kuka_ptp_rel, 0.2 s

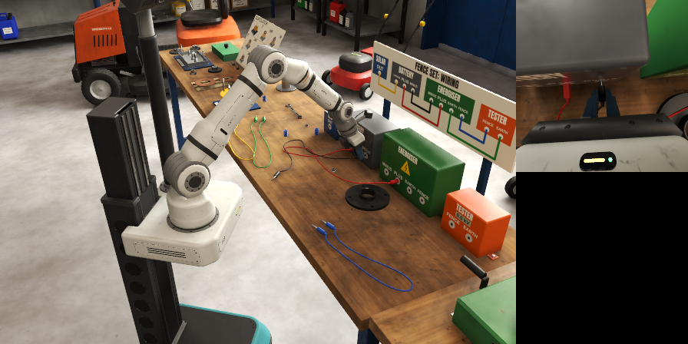R joints -47 42 91 -10 23 18, 535 486 904, 32 25 -91, 61 -79 0, 12. Torso joints 495. Base. Camera 608 -1095 1801, -24 82 -53, 96 26 -5

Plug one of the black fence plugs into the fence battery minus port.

PTP_REL {A1 0.03, A2 0.88, A3 -1.72, A4 0.34, A5 0.78, A6 -0.40}
GRIP(0.0)
